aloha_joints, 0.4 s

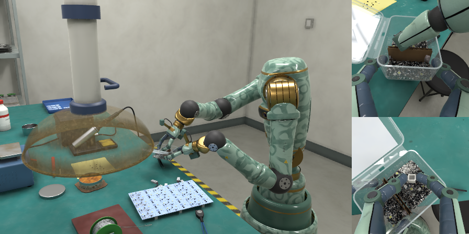R joints 67 -21 -66 67 25 -73 124, 442 254 57, 49 41 -77, 65 -76 0, 8, tips 0 -8 96, 0 11 97. L joints 0 13 25 132 42 -68 70, 404 258 50, 88 -19 -44, -21 -98 0, 48, tips 0 29 96, 0 -30 97. Torso joints 253. Camera 154 1173 481, 24 -92 -30, -97 -25 1
[0.003, 0.222, 0.432, 2.307, 0.731, -1.187, 1.226, 0.58, 0.000, 0.029, 0.096, 0.000, -0.030, 0.097, 1.169, -0.360, -1.151, 1.170, 0.434, -1.280, 2.170, 0.10, 0.000, -0.008, 0.096, 0.000, 0.011, 0.097, 0.253]

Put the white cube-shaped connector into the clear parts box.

[0.003, 0.221, 0.432, 2.308, 0.731, -1.187, 1.227, 0.40, 0.000, -0.004, 0.085, 0.000, 0.016, 0.070, 1.172, -0.339, -1.137, 1.252, 0.438, -1.340, 2.185, 0.13, 0.000, -0.012, 0.096, 0.000, 0.011, 0.096, 0.253]
